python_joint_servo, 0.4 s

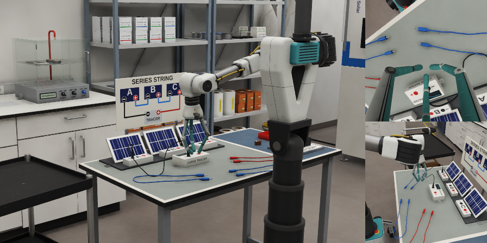R joints 81 29 -103 111 75 -82 58, 499 -62 95, 0 -9 -100, 89 45 -5, 22, tips 0 -17 200, 15 9 200, -15 9 200. Torso joints 468. Base. Camera -960 1460 687, 69 -69 -22, -70 -71 1
arm.servo_j([1.417, 0.513, -1.802, 1.943, 1.317, -1.436, 1.010])
arm.gripper.move(0.022)
arm.move_thumb(0.000, -0.017, 0.200)
arm.move_index(0.015, 0.009, 0.200)
arm.move_middle(-0.015, 0.009, 0.200)
torso.move(0.468)
base.move(0.000, 0.000, 0.000)

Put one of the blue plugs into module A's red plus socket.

arm.servo_j([1.381, 0.122, -1.815, 1.386, 1.669, -1.740, 0.612])
arm.move_thumb(0.000, -0.018, 0.200)
arm.move_middle(-0.015, 0.009, 0.199)
